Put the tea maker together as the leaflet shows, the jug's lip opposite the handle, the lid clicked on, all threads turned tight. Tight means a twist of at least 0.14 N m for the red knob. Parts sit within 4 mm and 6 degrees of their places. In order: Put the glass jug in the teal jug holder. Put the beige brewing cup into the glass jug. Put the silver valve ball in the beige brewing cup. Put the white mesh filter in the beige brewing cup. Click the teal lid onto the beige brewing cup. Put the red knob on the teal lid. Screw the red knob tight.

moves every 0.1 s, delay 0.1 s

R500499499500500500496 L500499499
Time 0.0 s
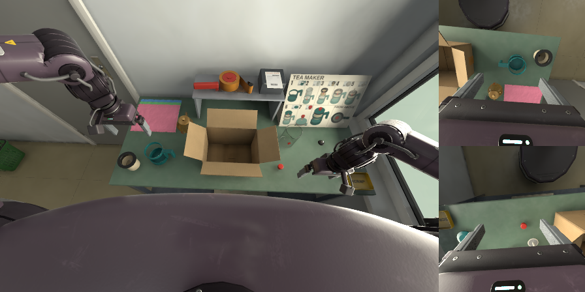C565 R593658288500600500400500505110e630562230 L424625319500600500400500505110e382522266

R500497504500499500500
R501492513500498500500
R501489520500498500500e495520513 L499500499
R502488523500498500500e495518516
R502488525500497500500e496512518
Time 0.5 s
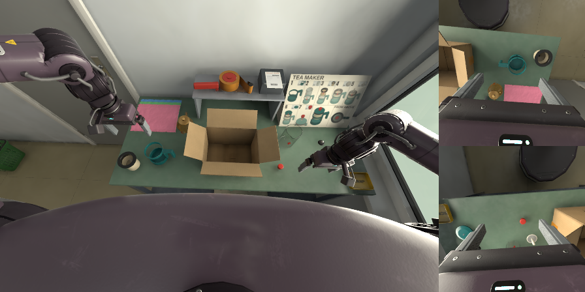C564 R594654296500600500400500502106e629568234 L424625319500600500400500505110e382522267

R501488524500497500500e496502524
R501488523500497499500e497494526
R501487523e497490526
R502487524501498500500e497489523
R502486527501497500500e495488526
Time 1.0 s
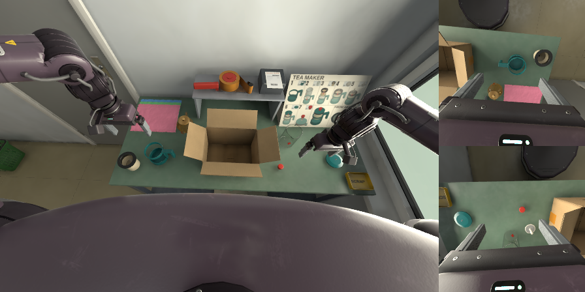C565 R595647310500600500400500497106e628565246 L424625319500600500400500505110e382522266

R502483532500496500500e493486530
R503480538500495500500e490483534
R503479542500495500500e486481538
R503477545500495500500e482479540
R503476545501495500500e480479539
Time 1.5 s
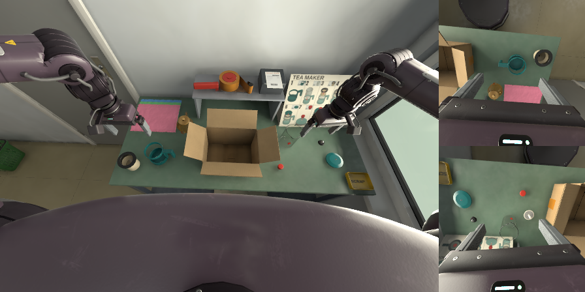C565 R597637331499600499401499488106e622555264 L424625319500600500400500505110e382522266

R502477544501495499500e475477538
R502478542501496499500e470475539
R503479540501496500500e467475536
R502484530501496500500e470481529
R501489520e476488521 L500499498
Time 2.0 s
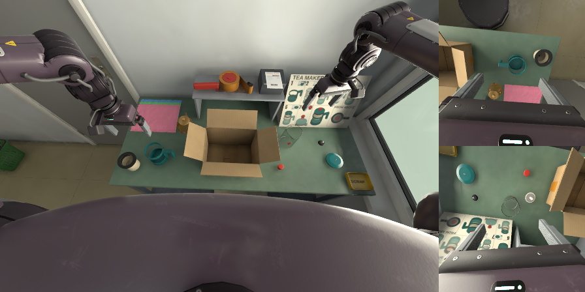C565 R599626353500600500402499479106e608542281 L424625319500600500400500505110e382522265

R501494509
hold
hold
hold
hold
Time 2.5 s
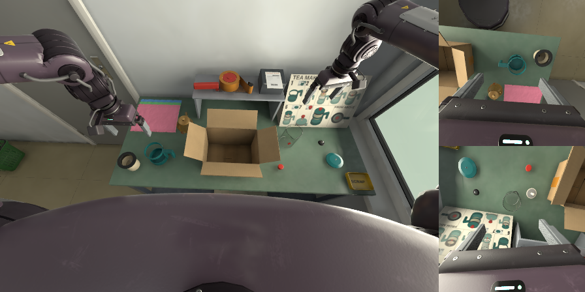C565 R599625356500600500402500479106e605541284 L424625319500600500400500505110e382522266

hold
hold
R499499497
hold
hold
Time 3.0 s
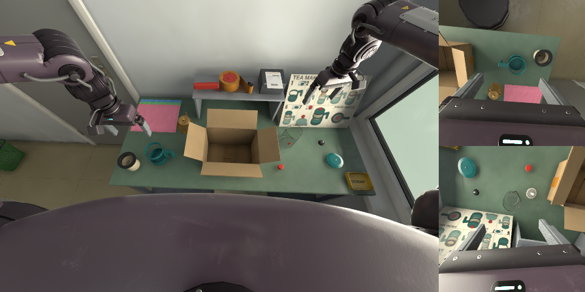C565 R599625356500600500402500479106e606541283 L424625319500600500400500505110e382522266

hold
hold
R500501499 L500501499
R500505499e495506505 L500504499e502505503
R499510498e495512504 L499510499e502511502
R499514498e496517504 L499515498e502516502
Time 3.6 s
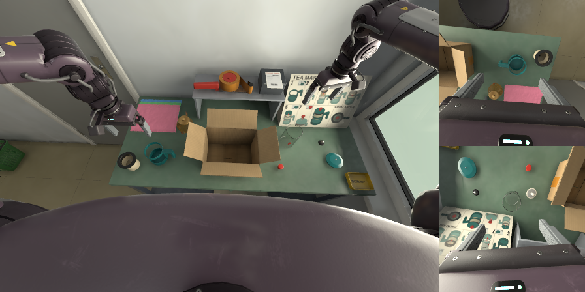C565 R599626356500600500402500479106e605541283 L424625319500600500400500505110e382523266

R500519498e496521504 L500519498e502519503
R500524498e496524504 L500523499e502522505
R500526498e496525505 L500526499e503522506
R500524499e496524504 L500524499e503521505
R500521498e496523504 L500522498e502521503
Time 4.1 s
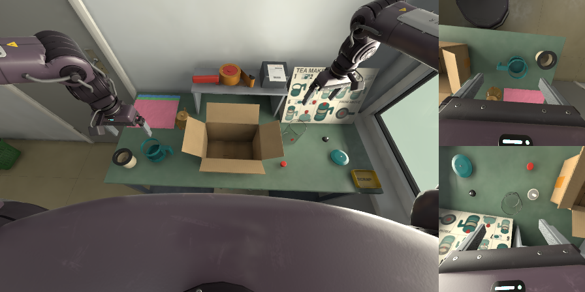C565 R599627356500600500402500479106e605542284 L424627319500600500400500505110e382524266

R500520498e496523504 L500520498e502521503
R500520498e496522504 L500520498e502520503
R500520498e496522504 L500520499e502520503
R500520498500499500500e496523504 L500520499e502521503
R500520498e496523504 L500520499e502521503
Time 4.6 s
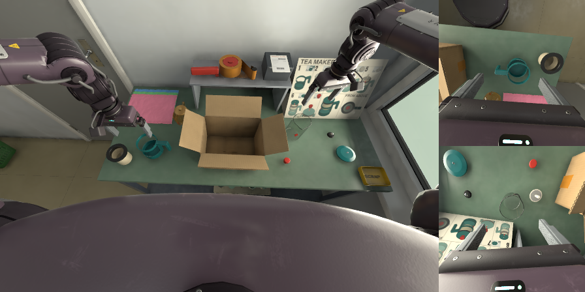C565 R599627356500600500402500479106e605542284 L424626319500600500400500505110e382524266

R500522498e496523504 L500522499e502521503
R500521499e496523504 L499521499e502521503
R500520499e496523504 L499521498e502521503
R499520498e496522503 L500520498e502520503
R499521498e496523503 L500521499e502521503
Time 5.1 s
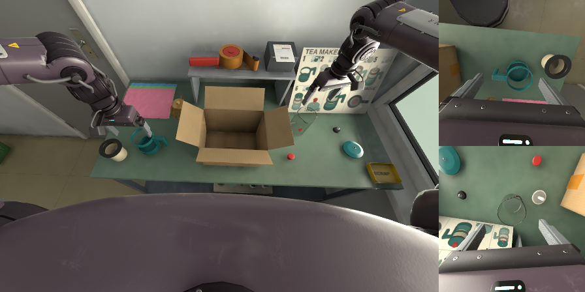C565 R599627356500600500402500478106e605542284 L424627319500600500400500505110e382524266

R500521498e496523503 L500520499e502521503
R500520498e496523503 L500520499e502521502
R500516499e496521503 L500516499e501520501
R500511499e496516503 L500511499e501516501
R500506498e497510503 L500506498
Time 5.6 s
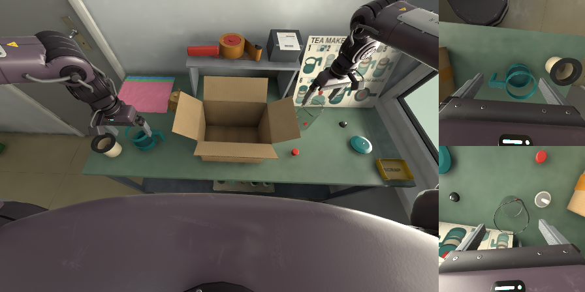C565 R599625356500600500402500478106e605541284 L424625319500600500400500505110e382523266

R500502498
R500500498
hold
hold
R500509499e494500505
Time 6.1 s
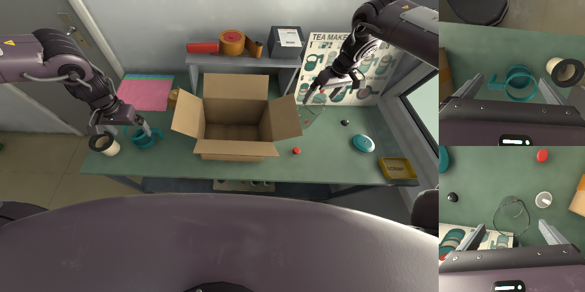C565 R599625356500600500402500478106e605541284 L424625319500600500400500505110e382523266

R500517499e493504507
R500519499e494506506
R500519499500501500500e494508506
R500516498
R500512498 L500499499
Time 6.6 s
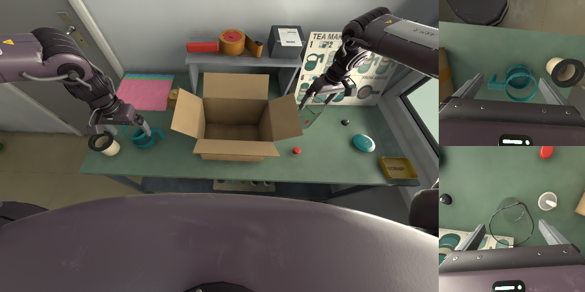C565 R599635356500600500402500479106e604543285 L424624319500600500400500505110e382522266

R501506498
hold
R500500499
R499500499500500500470
hold
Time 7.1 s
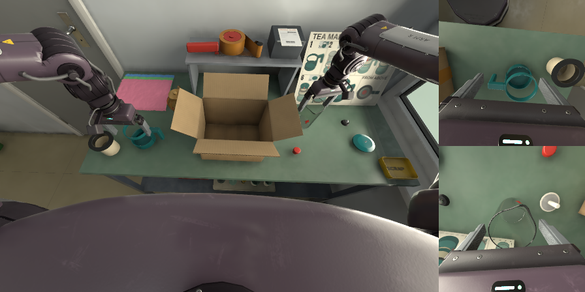C565 R599636356500600500402500479106e604544286 L424624319500600500400500505110e382522266

R500500498
R500500498
hold
hold
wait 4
R499489498500498500500
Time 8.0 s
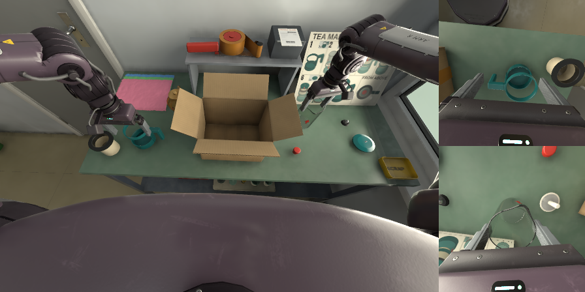C565 R599637356500600500402500479084e604544286 L424625319500600500400500505110e382522266

R498476497500494500500
R495462494501483500500
R491453490500472500500
R488449486500467500500e500466491
R485450484500466500500e499463488
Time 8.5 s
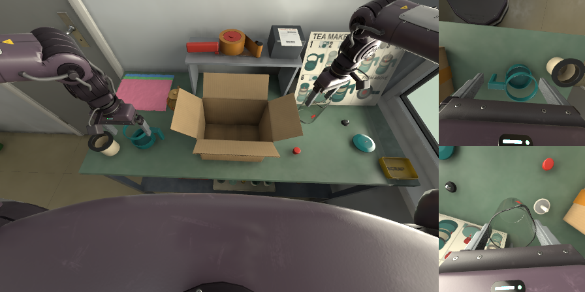C565 R596619354500600500414500450084e606532280 L424625319500600500400500505110e382522266

R484451482500465500500e496463487
R484451482500465500500e494466487
R483450482500465500500e490465487
R483451482500465499500e486463486
R481452482500465499500e483464486
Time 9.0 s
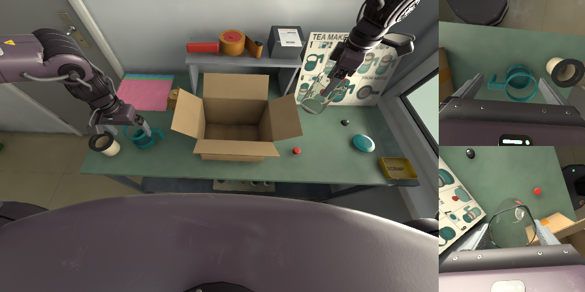C565 R587593345500600500464500407084e604512271 L424625319500600500400500505110e382522266

R476454482500465500500e480465486
R470460482500466500500e478468487
R463467483500466500500e478475491
R455480486499465500500e480483498
R450491488500465500500e480489504
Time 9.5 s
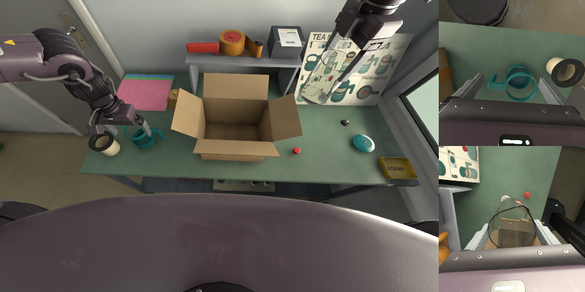C565 R571572336500600501530500404084e594497264 L424625319500600500400500505110e382522266

R448497489500465500500e480491506
R448498489500465501500e479492507
R448499489500465501500e477493508
R449500489500466500500e476495510
R451500489500467500500e476497512
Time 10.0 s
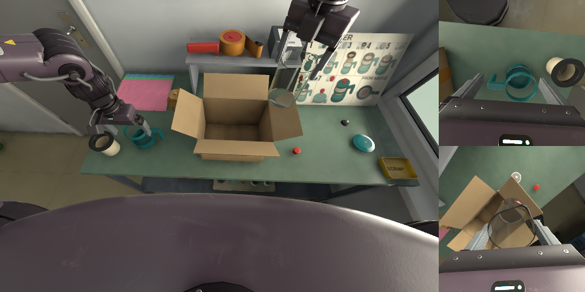C565 R542571331501600500583500444084e583492267 L424625319500600500400500505110e383522266

R454500490500469501500e476497510
R465500492500476501500
R477499494500484500500
R489498496500492500500
hold
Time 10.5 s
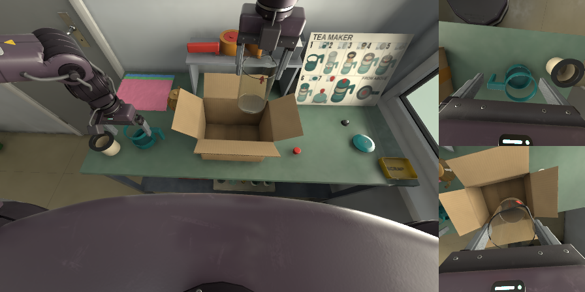C565 R522571327501600500599499487084e574491269 L424625319500600500400500505110e383522266

R502499499
hold
hold
hold
R502498499
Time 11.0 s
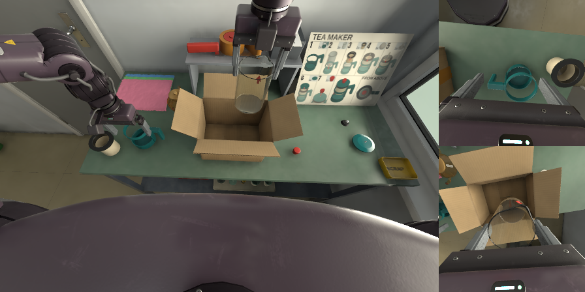C565 R522571327501600500599499487084e574491269 L424625319500600500400500505110e383522266

R503498499
hold
hold
hold
R501499498
B500501503
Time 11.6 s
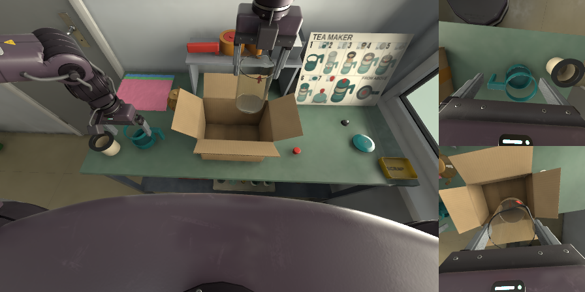C565 R523571327501600500599499487084e574491269 L424625319500600500400500505110e383522266

B501502514
B502505529
B503507543
R498499499500500500500 B504509554
B504511563
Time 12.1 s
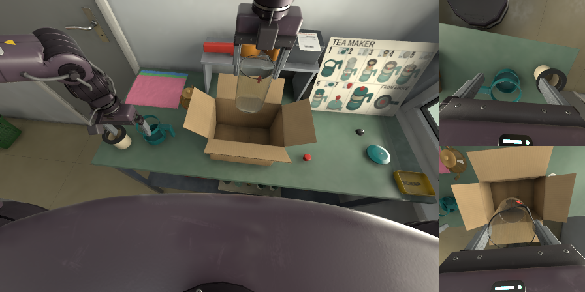C565 R523571327500600500599500487084e574491269 L424625319500600500400500505110e382522266

B504512569
B504512571
B504512570
B504511566
B504509558
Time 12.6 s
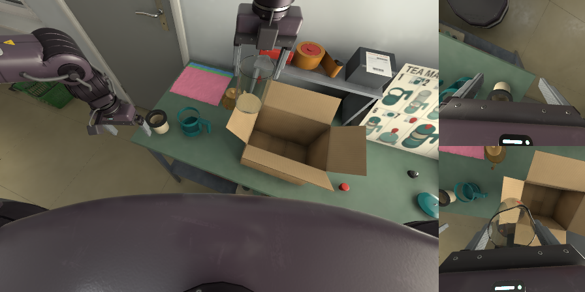C565 R523571327501600500599499487084e575491269 L424625319500600500400500505110e383522266

B503508547
B502506534
B502503520
hold
hold
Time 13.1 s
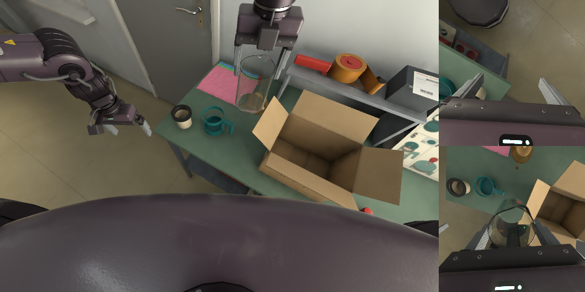C565 R523571327501600500599499487084e576491269 L424625319500600500400500505110e384522266

hold
hold
hold
hold
hold
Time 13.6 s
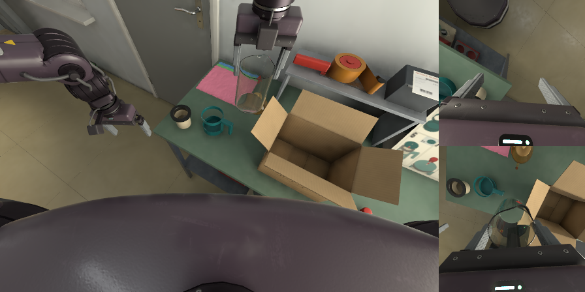C565 R523571327500600500599500487084e575491269 L424625319500600500400500505110e383522266

hold
hold
R497505502500492500500
R492511507500483500500
R488518513500475500500
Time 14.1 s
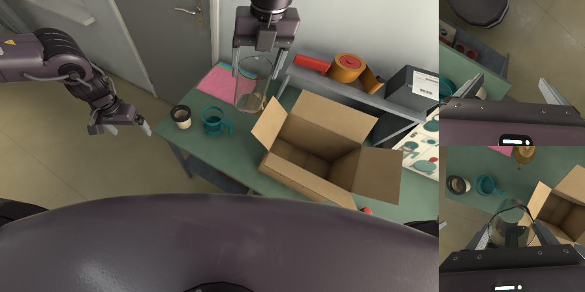C565 R521574329500600500600500499084e572491271 L424625319500600500400500505110e383522266

R485523516500468500500
R483526517501464500500
R483526517501463501500
R483526517500463501500
R483526518500463501500
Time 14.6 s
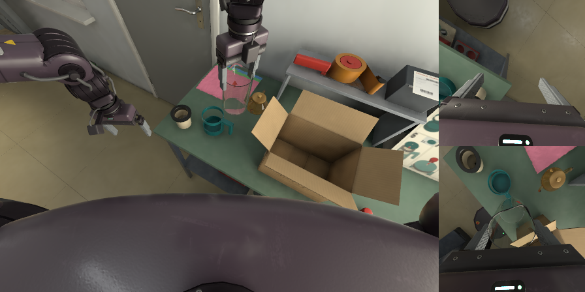C565 R512588339500600500579500562084e560496279 L424625319500600500400500505110e383522266

R483526518501463500500e477521521
R483527517501462500500e480526523
R484527515500464500500e481528521
R487526513500467500500e484528519
R493522507500477501500e491523515
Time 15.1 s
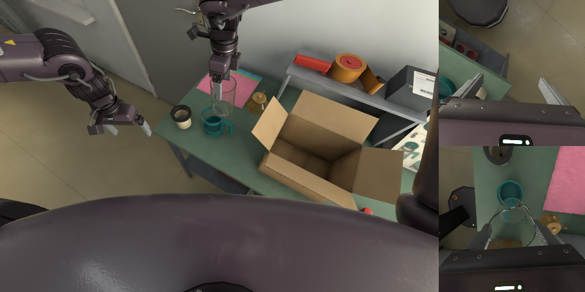C565 R502604348500600500522500598084e550509290 L424625319500600500400500505110e383522266

R498517501500487501500
R501509499
R502502498
hold
hold
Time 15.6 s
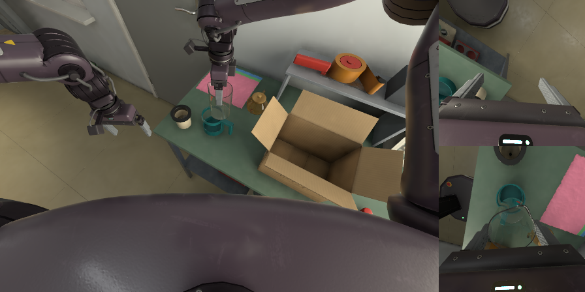C565 R502609349500600500510500599084e550512292 L424625319500600500400500505110e383522266

R492500499e491509504
R484502500500501500500e485514506
R484505500e483514505
R488506499501501500500e486511504
R494508498e492510504
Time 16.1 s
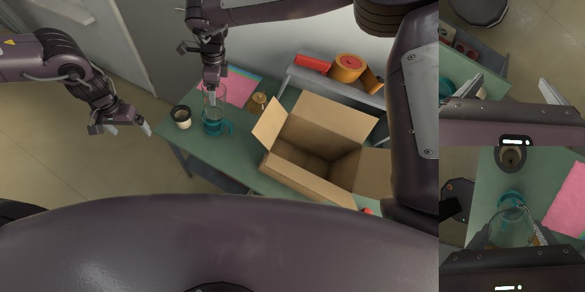C565 R495611350500600500512500599084e545517294 L424625319500600500400500505110e383522266

R499511498e496513506
R501515499e498517508
R502520499
R502526499
R501529498e496525509
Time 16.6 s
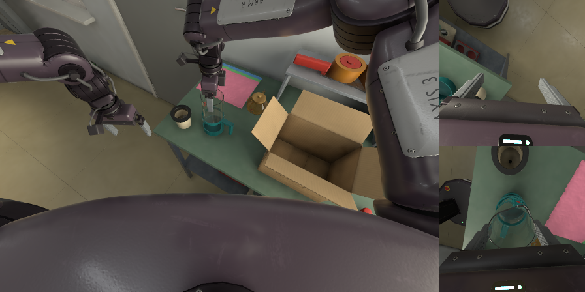C565 R494622350500600500512500599084e545524297 L424625319500600500400500505110e383522266

R501524498e497524508
R501518498
R501513499500500500500
R501512498
R501512498e497515503
